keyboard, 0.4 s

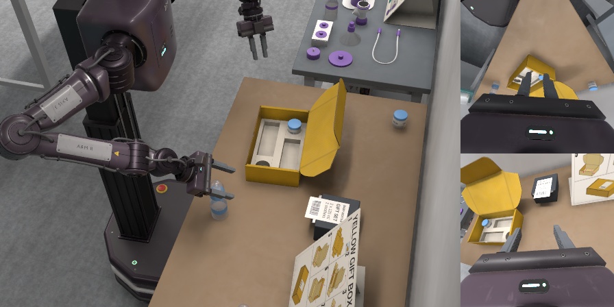R -74 1267 1027, 80 59 11, -6 27 -96, 68. L 28 1259 1563, 14 88 -46, 94 2 33, 24. Base. Camera 1456, -4 74 67, 100 6 0

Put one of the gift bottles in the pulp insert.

R> a70 f12 s39 k10 q21 l6 z6
